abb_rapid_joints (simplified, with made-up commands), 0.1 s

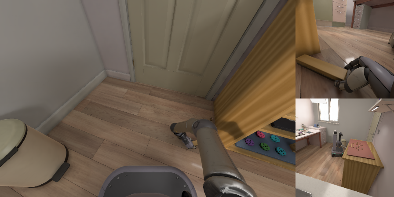R joints 72 19 28 57 101 78 46, 388 -336 15, 15 -66 -73, -98 -22 0, 16, tips 13 18 105, 12 57 105, 6 36 54, -8 34 49. Torso joints 127. Base. Head 0 48. Camera 130 -1 798, 67 0 -74, 0 -100 0
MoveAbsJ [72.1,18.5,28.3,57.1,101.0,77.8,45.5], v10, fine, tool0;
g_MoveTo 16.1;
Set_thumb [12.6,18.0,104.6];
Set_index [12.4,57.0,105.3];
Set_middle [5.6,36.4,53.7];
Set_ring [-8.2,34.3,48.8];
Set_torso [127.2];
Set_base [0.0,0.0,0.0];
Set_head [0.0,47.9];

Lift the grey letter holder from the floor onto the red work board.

MoveAbsJ [75.3,20.0,27.8,61.6,100.6,78.2,46.8], v200, fine, tool0;
g_MoveTo 1.5;
Set_thumb [13.8,35.1,100.6];
Set_index [15.0,41.6,101.2];
Set_middle [5.6,37.5,53.0];
Set_ring [-8.2,35.3,47.1];
Set_base [0.0,-0.1,0.0];
